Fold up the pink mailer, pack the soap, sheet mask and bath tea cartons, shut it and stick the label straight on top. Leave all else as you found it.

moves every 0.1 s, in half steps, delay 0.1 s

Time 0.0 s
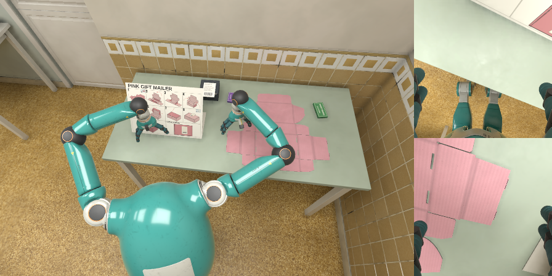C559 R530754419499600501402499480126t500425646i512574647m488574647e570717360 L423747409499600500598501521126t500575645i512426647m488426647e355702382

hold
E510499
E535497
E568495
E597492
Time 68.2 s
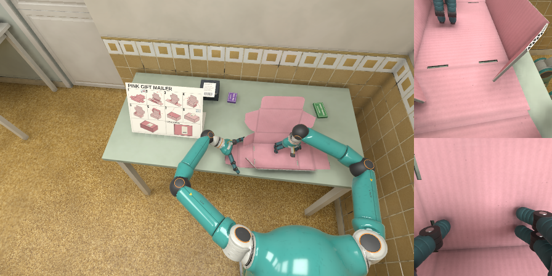C559 R598785400498599512400497507075t500453645i512546647m488545646e660740351 L540784391580556479474500403126t500602625i512397628m488398629e460742337

L536498475500520502500i500503502
Rt500505501 L528494504500516502500
L494498529500502500500
L457498543500488498500
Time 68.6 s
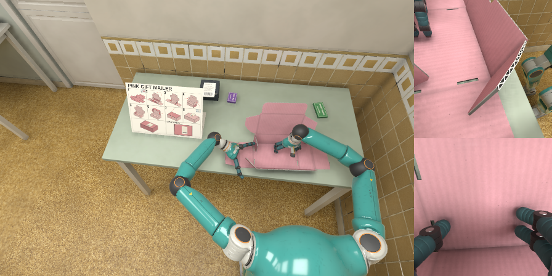C559 R598785400498599512400497507075t500453645i512546647m488545646e660740351 L547782384577556470464500407126t500602625i512398629m488398629e462741339

L433488547500478506500
L423474544501474516500i500498499
L421450540504468526500
L428442531506468528500
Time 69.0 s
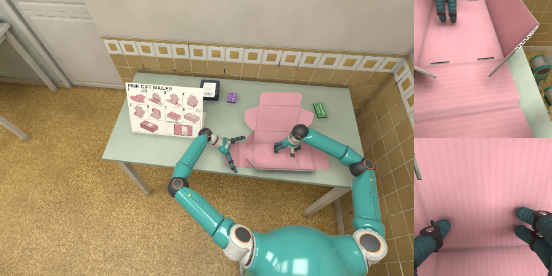C559 R598785400498599512400497507075t500453646i512546647m488545646e660739351 L534779394578560482477500403126t500602625i512399630m488398629e459739336

L457462517503482518500e487460481
L486490507
Ri500496501 L500502504500500502500
hold
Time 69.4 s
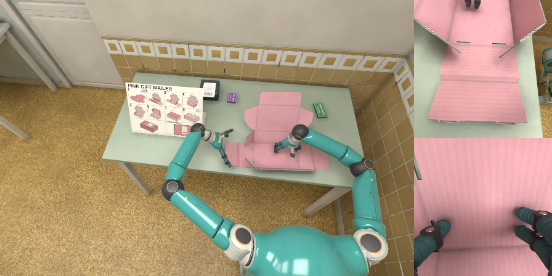C559 R598785400498599512400497507075t500453646i512546647m488545646e660739351 L523771398571571494492500400126t500602625i512398629m488398629e456730332

hold
hold
Lt500496504i500504503m500505504
Lt500487511i500514510m500514510
Lt500479517i500523515m500523515
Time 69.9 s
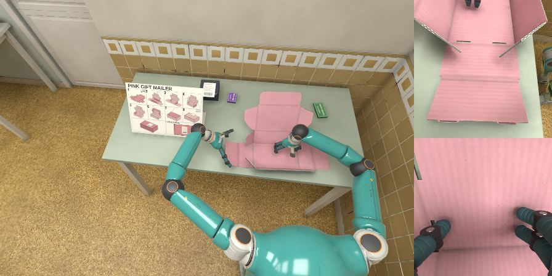C559 R598785400498599512400497507075t500453646i512546647m488545646e660739351 L524771398570571495492500400126t500600627i512400631m488400630e456730332

Lt500478516i500523514m500523514
Lt500484510i500516509m500516509
hold
Li500504502m500504502
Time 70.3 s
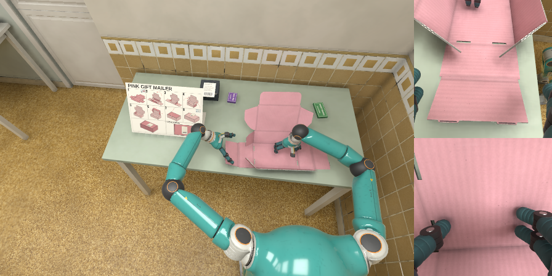C559 R598785400498599512400497507075t500453646i512546647m488545646e660739351 L524771398570571495492500400126t500577644i512423645m488423645e456730332

hold
R501528492 L500500502502502502500t500495500i500506500m500506500
R501500492 L504490500511514507500t500488500i500512500m500513500
R501470492496500500500t500504500 L510478497521526514500t500488500i500511500m500512500
R508440493500506504500t500500499i500497500 L516470495532536522500t500490500i500511500m500511500
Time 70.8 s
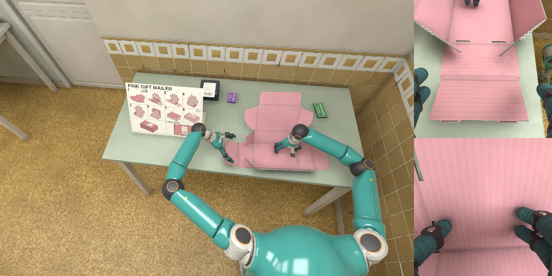C559 R598785399498599510400498507072t500456646i512545647m488545646e660739351 L524771398568573494487504401121t500570646i512432647m488432647e456730332

R523432488501516510500t500497499i500502499 L518466493538544525500t500493500i500511500m500512500
R555442478500538524500t500496500i500503499 L518464493540548527500t500495500i500511500m500512500
R580456468499554536500 L520466493540550527500t500495500i500511500m500512500
R580476470497556538500 L525474492536550527500t500494500i500504500m500505500
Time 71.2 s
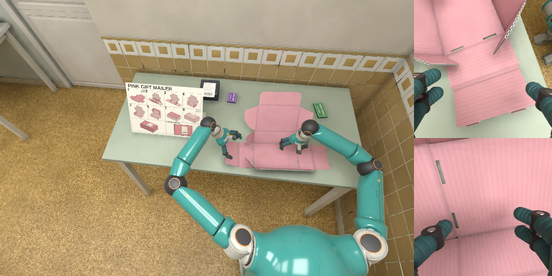C559 R604772396490599511403488522072t500455645i512544647m488545646e668735348 L527763397552585496455524414095t500558646i512446647m488447647e460726335

R566494477493554535500 L527482492534550526500t500492500i500504500m500504500e523480518
R555502484489552535500e578514440 L530492498528552524500t500491500i500504500e528482522
R551502486487550537500 L536500501524554526500t500499500m500505500
R551502486483548537500 L548506504522560530500t500487500i500514499m500514499
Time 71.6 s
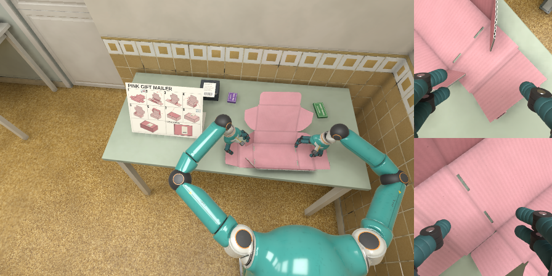C559 R619769391469594515427466560075t500453646i512545647m488545646e689738334 L532759396534594503421530446080t500550646i512452647m488454647e465722339

R547508487479548538500 L559510506521564535500t500498500i500501500m500500499
R545506491479546538500 L565512509519558535500t500489499i500507499m500506499
R545506491477544538500 L571516511514548529500t500503499i500494500m500493500
R547508488475542536500 L575520511507530520500e577494536
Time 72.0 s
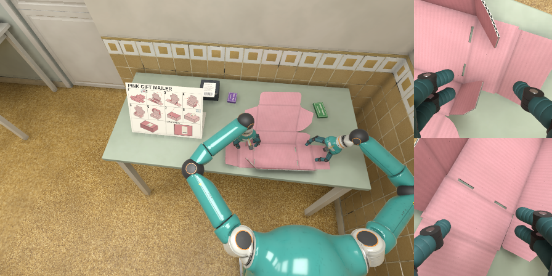C559 R629769389449584517466461586075t500453646i512545647m488545646e702741321 L544761397512599508401512492067t500543646i512459647m488460646e479720350

R547512488473540536500 L581528512505514510500t500505500i500495500m500494501e574498531
R547516488467542541500 L589546513502506504500
R547520488463540543500 L587562516
R543520491467534539500e519500455 L564574519
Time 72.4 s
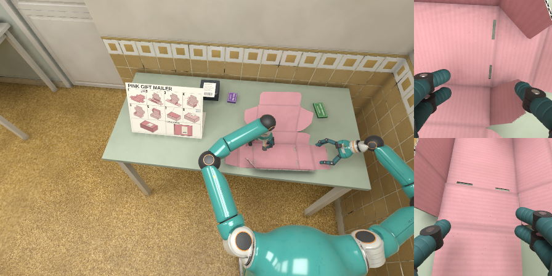C559 R639771386432571519505478597075t500453646i512545647m488545646e710742308 L562768400503599510400502508074t500546645i512455646m488455647e497721357

R531518492472528530500e513496465 L536574521
R516508495485516517500 L513558513
R504504498 L502540504
L500518500
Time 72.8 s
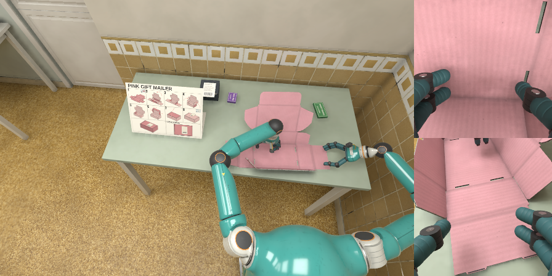C559 R646774385422558522528502596075t500453646i512545647m488545646e713742300 L572783404503599510400502508075t500546645i512455646m488454647e506729361

hold
hold
hold
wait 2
R498502498 L498498498
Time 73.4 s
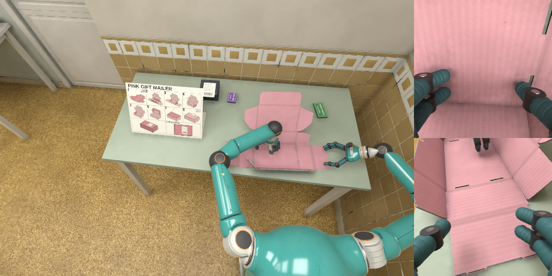C559 R646774385422558522528501596075t500453646i512545647m488545646e713742300 L572785404503599510400502508075t500546645i512455646m488454647e505730361

hold
hold
hold
L500504500
L500510500
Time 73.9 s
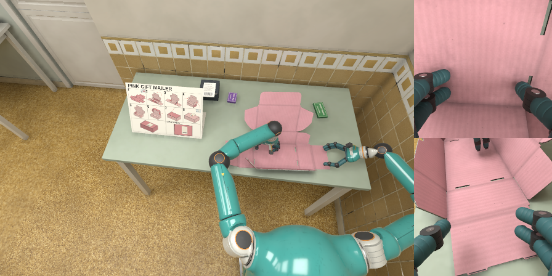C559 R646774384422558522528501596075t500453646i512545647m488545646e713742300 L571785404503599510400502508075t500546645i512455646m488454647e505730361

L500514500
L500514500
L500514500
L500520500
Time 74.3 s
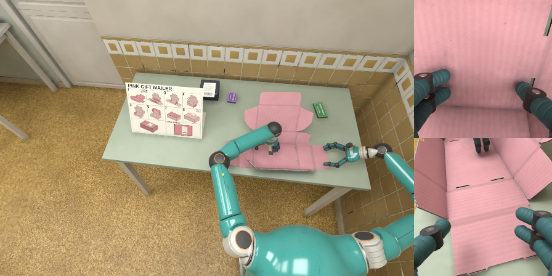C559 R646774384422558522528501596075t500453646i512545647m488545646e713742300 L572786404503599510400502508075t500547645i512455646m488454647e505731361

L500522500
L500524500i500499501
L498526500
hold
Li500498502
Lt500498501
Li500497502
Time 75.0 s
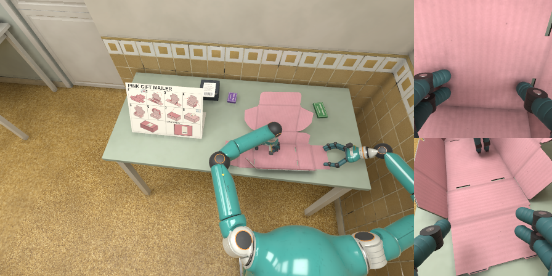C559 R646774384422558522528501596075t500453646i512545647m488545646e713742300 L572786404503599511400502508076t500548645i512456646m488454647e505731361

Rt500496500i500504500m500504500 L498526500
Rt500480499i500520499m500520499 Lt500498501
Rt500461492i500536494m500538494 Li500496501
Rt500454483i500547485m500549484
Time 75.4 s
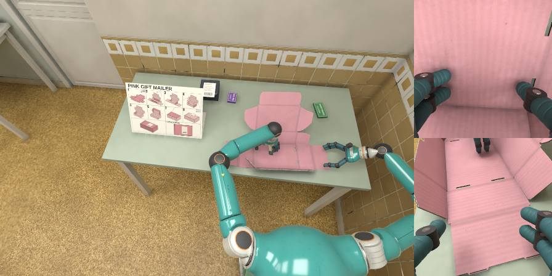C559 R646774384422558522528501596086t500448646i512551647m488551647e713742300 L572786404503599511400503508075t500547645i512456647m488454647e505731361

Rt500465482i500535485 Lt500498501
Rt500480486i500524486m500522486 Li500496501
Rt500493494m500509493 Lt500498501
Rt500494494
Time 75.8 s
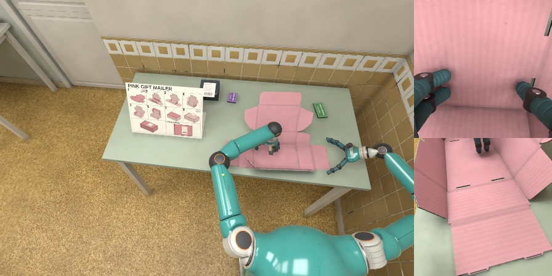C559 R646774384422558522528501596126t500402630i512599631m488600631e713742300 L572786404503599511400502508075t500547646i512455647m488454647e505731361

Rt500497497 Lt500497501i500495501
R493516509510500501500
R479538516526502502500 L500530500
R459544519524504502500 L500528500t500498500
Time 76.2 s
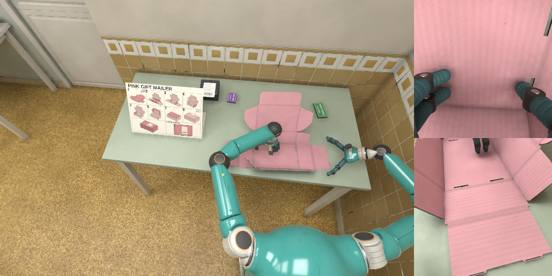C559 R644777385421556525528496596126t500398626i512602629m488601629e713742299 L572786404503599511400502508075t500547646i512455647m488454647e505731361

R445534516510506501500
R447518520496508500500
R460508525490510501500 Li500495500
R477502542486510501500
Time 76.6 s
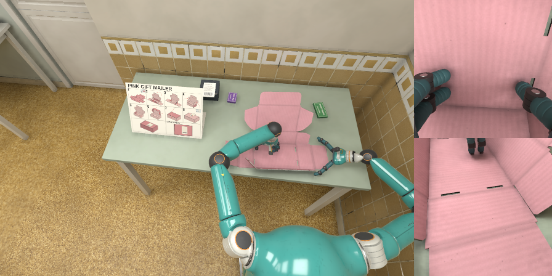C559 R634782389422554532533491594126t500398626i512602629m488601629e712748302 L572786404503599511400502508075t500547646i512455647m488454647e505731361

R491500563484510501500 L500528500i500495500
R487500567486518499500
R476504556492534495500e484478533 Li500494501
R474502530495538492500
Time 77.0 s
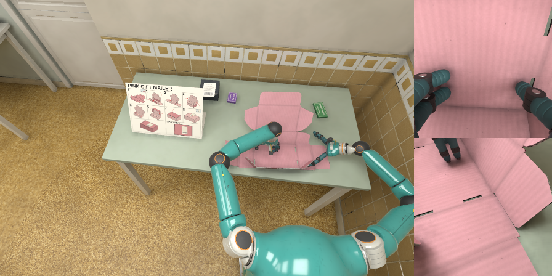C559 R630783401426558535544501590126t500398625i512602629m488601629e706751312 L572786404503599511400502508075t500547645i512455646m488454647e505731361

R478498500497530492500
R495504484498506498500
R521514480500478504500e507538481
R535520481503460508500e499568486
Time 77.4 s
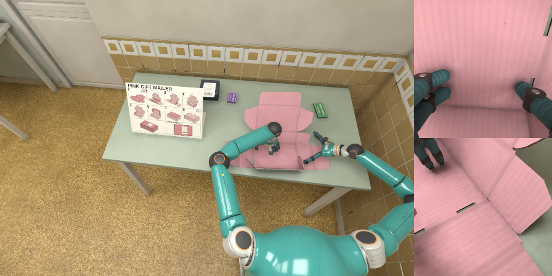C559 R627783401433561543554500584126t500398625i512602629m488601629e706745313 L571786404503599511400502508075t500546645i512454646m488454647e505731361

R529514486505448510500e483564511
R515506491505440508500e465546541
R504504496500436504500e447528568
R496502500498438502500
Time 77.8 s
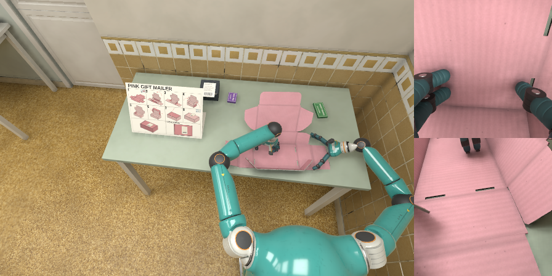C559 R632785397418555514516500599126t500398625i512602629m488601629e703758315 L572786404503599511400502508075t500546645i512455646m488454647e505731361

R491500493498456500500
R489496481500478498500 Li500494502
R485492459500494498500
R482488441
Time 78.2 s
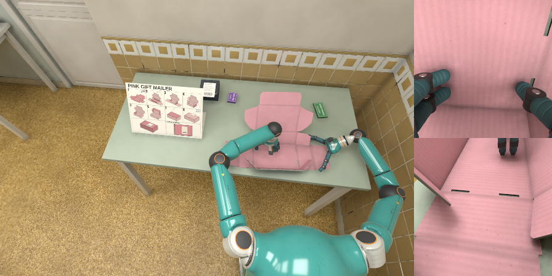C559 R630784392417555491489500599126t500398625i512602628m488601629e694759326 L572786404503599511400502508075t500547645i512455647m488454647e505731361

R475492434
R469496438500494500500e528490466
R459498459500484498500
R451496484500476498500 Li500493501
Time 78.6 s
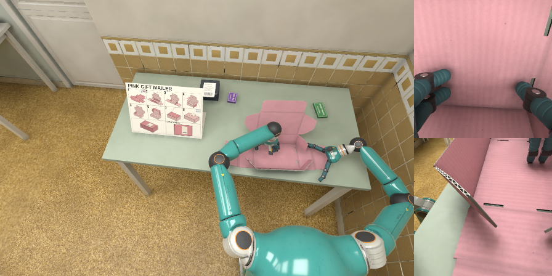C559 R624782378418556489486500599126t500398625i512603628m488601629e702758317 L572786404504599511400503508075t500547645i512455647m488454647e505731361

R474496506i500499501 Li500493500
R514498521498500500500
R542502531498510502500 Li500493500
R555502536500514502500
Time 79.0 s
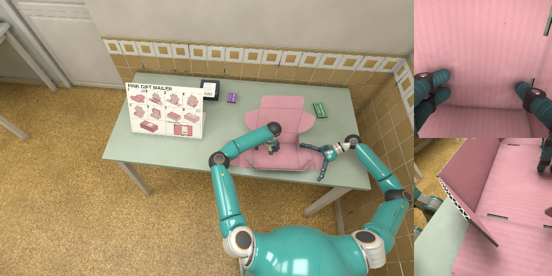C559 R621781379419556482479500598126t500398625i512603628m488601629e698759321 L571786404504599511400503508075t500546645i512455647m488454647e505731361

R538502523500510500500
R515502509
hold
hold
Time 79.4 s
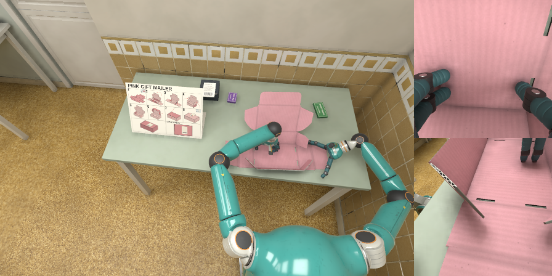C559 R629781383418556488486500599126t500398625i512602629m488601629e700758320 L571786404503599511400502508075t500546645i512455647m488454647e505731361

Lt500499501
hold
R500504504
R500504506
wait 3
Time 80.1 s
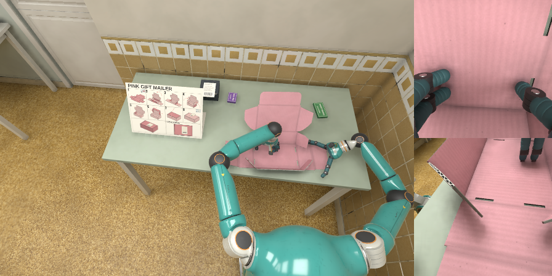C559 R629782384418556488486500599126t500398625i512602629m488601629e699758320 L571786404503599511400502508075t500546646i512455647m488454647e505731361

R503512542502496502500 Li500493500
R504522576504492502500
R493524567504490502500 Lt500499500
R479520544504488500500
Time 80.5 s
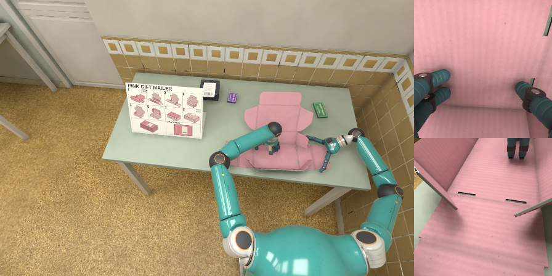C559 R629784394418555486482498598126t500398625i512602629m488601629e693760327 L572786404503599511400502508075t500546646i512455646m488454647e505731361

R458516525504488498500
R443510510502490498500
R457504489500498506500e500508498
R478500470497506514500 Lt500500501i500493501
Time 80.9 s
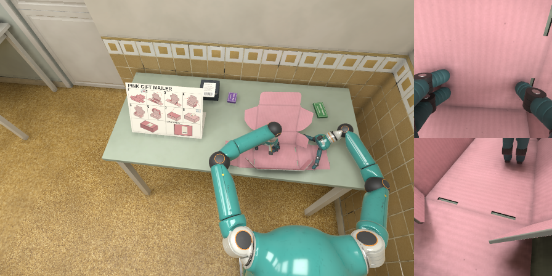C559 R619787397419555480474496596126t500398625i512602629m488601629e682761336 L571786404503599511400502508075t500546645i512454646m488454647e505731361

R483498465496516522500
R478498472494522527500
R477500484496526524500
R479500493497528518500i500498502
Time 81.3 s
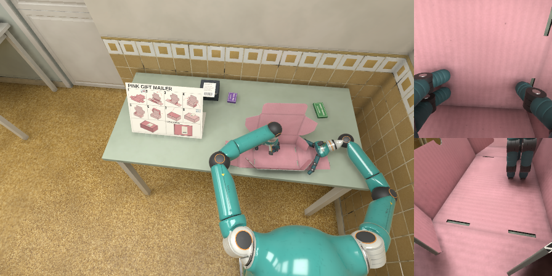C559 R616786391410542488485496599126t500398625i512604627m488601629e690767327 L572786404503599511400502508075t500547645i512455646m488454647e505731361

R482500497497526514500i500497502
R484498499497522510500m500499500
R490498501498514506500t500503502i500496503m500498502
R496500504t500504503i500497502m500497502
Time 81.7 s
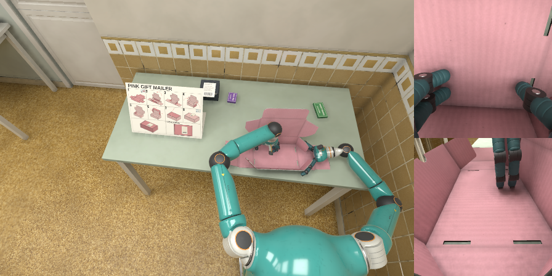C559 R611785390405532507507498600126t500398625i512601629m488600630e695772318 L572786404503599511400502508075t500547646i512455646m488454647e505731361

R502498506500502502500t500505504i500497503m500497502 Li500492502
R505498508m500497502
R507498508t500503503i500496503m500497502
R505498508
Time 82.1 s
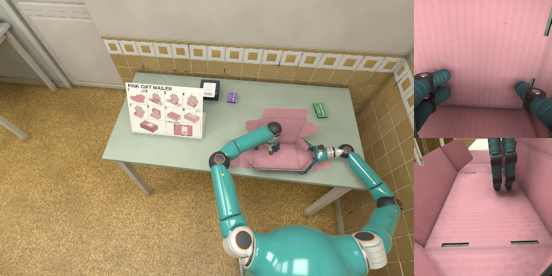C559 R611784391405531508508498600126t500403629i512600631m488597632e696772317 L572786404503599511400503508075t500547646i512455647m488454647e505731361

R505500508t500502501
R505500508t500503502i500497502m500498502 Li500491500
Ri500497502m500497502
R502502506t500503503i500496502
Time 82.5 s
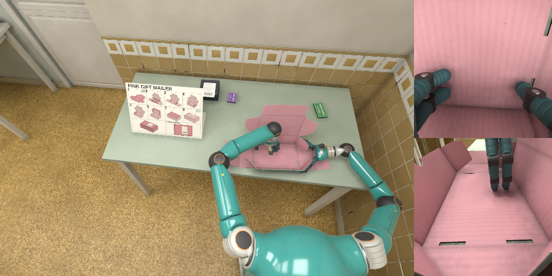C559 R612784392405531508508498600126t500405631i512597633m488595634e696772318 L572786404504599511400503508075t500547646i512455647m488454647e505731361

R502502504t500504502m500497501
Rt500505503i500496502m500497501 Li500491500
Rt500507504i500495503m500496502
Rt500507505i500493504m500495503
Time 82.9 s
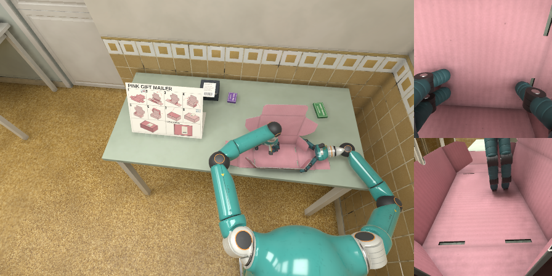C559 R613784392405531508508498600126t500406632i512595634m488591636e696772318 L572786404503599511400502508075t500546646i512455647m488454647e505731361

Rt500507505m500495503
Rt500508505i500493504m500495503 Li500491500
Rt500509506i500492504m500493503
Rm500493503
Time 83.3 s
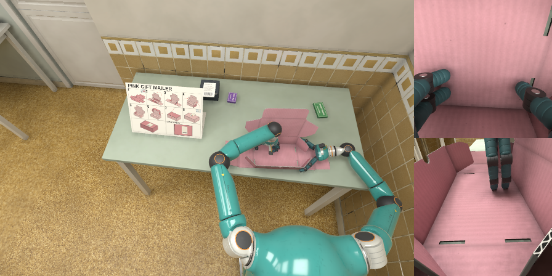C559 R613783392405531508508498600126t500410635i512590636m488587638e696772318 L572786404503599511400502508075t500546646i512455647m488454647e505731361

Rt500508505m500493503
Rm500493503 Lt500499500
Rt500507504m500492504 Lt500500499
Ri500497502 Li500491500
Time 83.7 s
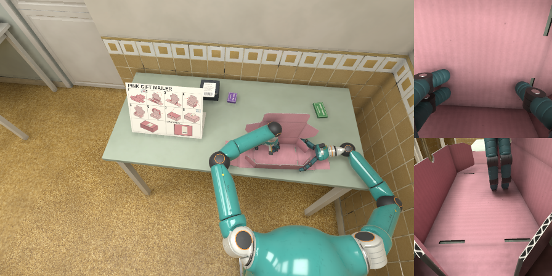C559 R613783392405531508508498600126t500413637i512586638m488585639e696772318 L572786404503599511400502508075t500546645i512455646m488454647e505731361

Rm500492504
Rm500491504 Lt500500501
Ri500497502m500491505
Rm500490505 L500500502500500500500
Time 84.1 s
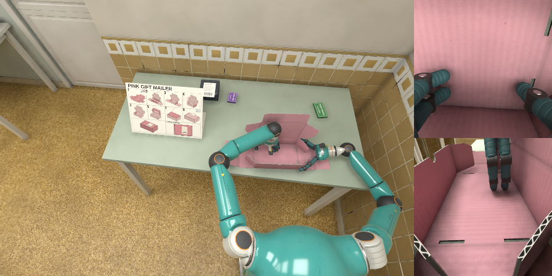C559 R613783392405531508508498600126t500413638i512586638m488584639e696772318 L572786404504599511400503508075t500547644i512455646m488454647e505731361

L500486498
Ri500497502m500490505 L500466494t500496498i500498500m500502499
Rt500507504m500490505 L495440486500496498500t500491492i500510496m500511488
Rm500490505 L489422481498492496500t500490488i500512496m500511487
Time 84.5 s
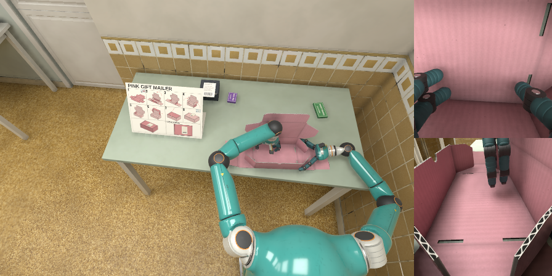C559 R613783392405531509508498600126t500414638i512584639m488583641e696772318 L571781403504599510400503508076t500544644i512447646m488456646e504729361

Rt500507504m500488505 L464416471497474486500t500496493i500513491m500504493
Rt500508504i500497502m500488505 L437420463492454477500t500498495m500501496e405470467
Ri500497502m500487505 L428444471490446471500i500505493e403482463
L437476487486446471500i500503495e413500462
